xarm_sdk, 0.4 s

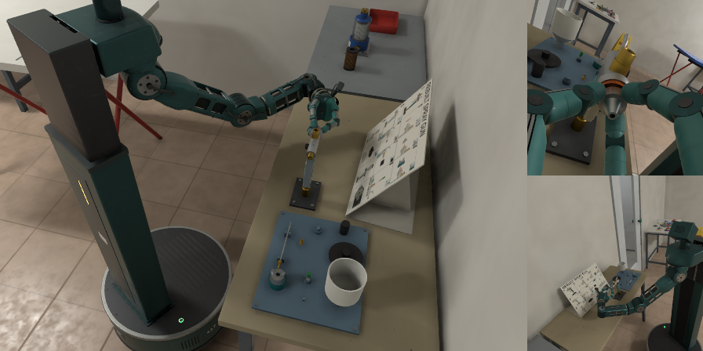R 428 -340 973, -87 -49 0, -49 87 -4, 19, tips 0 -18 152, 13 8 152, -17 10 154. Base. Camera -396 -894 1735, 52 49 -70, 70 -72 2
arm.set_servo_cartesian([428.2, -340.0, 973.2, -90.0, -87.6, 119.6])
arm.set_gripper_position(110)
arm.move_thumb(0.0, -18.4, 151.6)
arm.move_index(13.3, 7.7, 152.2)
arm.move_middle(-17.3, 10.0, 153.5)
base.move(0.0, 0.0, 0.0)

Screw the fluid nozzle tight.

arm.set_servo_cartesian([428.1, -340.4, 970.3, -269.9, -69.3, -60.4])
arm.set_gripper_position(138)
arm.move_thumb(0.0, -20.3, 151.5)
arm.move_index(14.7, 8.5, 151.6)
arm.move_middle(-20.4, 11.6, 153.7)
